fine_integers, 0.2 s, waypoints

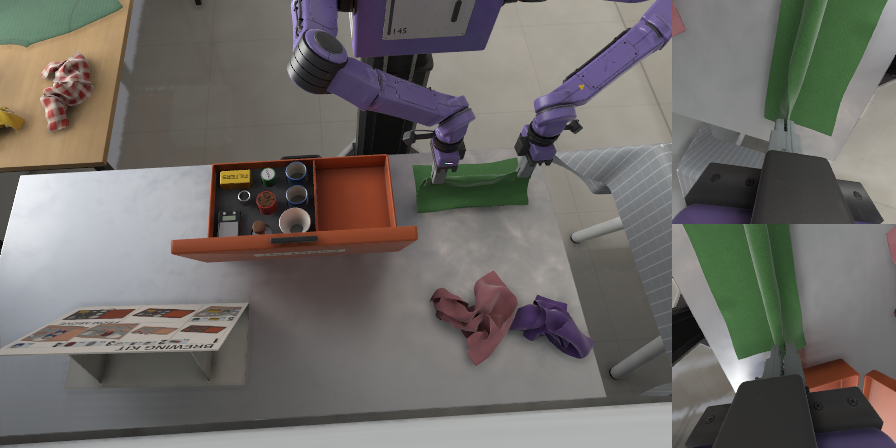R 400 32 96, 17 0 -99, 99 -2 17, 8. L 400 254 97, 17 0 -99, -99 -3 -17, 3. Base. Camera 958 -258 1111, -40 2 -92, 7 100 -1
39970,3183,9552,21536,21171,1855,780,39989,25366,9667,-21647,21044,-1889,258,0,0,0

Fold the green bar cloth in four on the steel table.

36355,3203,6251,20425,21767,2185,536,36324,25433,6375,-21457,21143,-1935,144,19,0,8
